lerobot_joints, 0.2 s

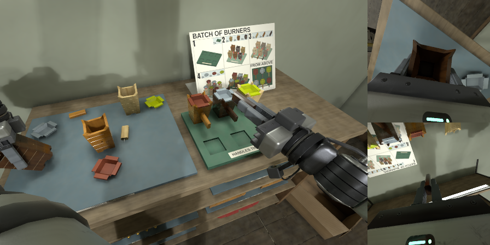R joints 45 39 -66 121 1 -19 -125, 449 42 1094, 55 83 0, -83 55 0, 13. L joints 97 119 -109 99 -91 90 -44, 150 573 930, -17 -14 -98, 41 89 -20, 72. Torso joints 463. Base. Head 26 45. Camera 113 36 1338, 63 32 -71, 45 -90 0
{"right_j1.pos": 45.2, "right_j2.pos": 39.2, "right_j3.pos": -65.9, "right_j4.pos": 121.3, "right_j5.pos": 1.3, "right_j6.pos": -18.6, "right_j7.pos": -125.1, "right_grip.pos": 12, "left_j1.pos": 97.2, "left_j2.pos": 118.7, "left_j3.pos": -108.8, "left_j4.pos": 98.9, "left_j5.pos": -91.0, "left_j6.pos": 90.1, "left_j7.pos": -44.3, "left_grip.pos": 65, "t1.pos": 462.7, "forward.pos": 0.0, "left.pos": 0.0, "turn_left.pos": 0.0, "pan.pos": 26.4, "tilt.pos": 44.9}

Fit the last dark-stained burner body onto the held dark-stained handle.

{"right_j1.pos": 45.2, "right_j2.pos": 39.3, "right_j3.pos": -65.9, "right_j4.pos": 121.4, "right_j5.pos": 1.3, "right_j6.pos": -18.5, "right_j7.pos": -125.1, "right_grip.pos": 0, "left_j1.pos": 90.4, "left_j2.pos": 108.6, "left_j3.pos": -107.6, "left_j4.pos": 99.8, "left_j5.pos": -100.3, "left_j6.pos": 100.8, "left_j7.pos": -25.6, "left_grip.pos": 56, "t1.pos": 463.3, "forward.pos": 0.0, "left.pos": 0.0, "turn_left.pos": 0.0, "pan.pos": 26.4, "tilt.pos": 44.9}
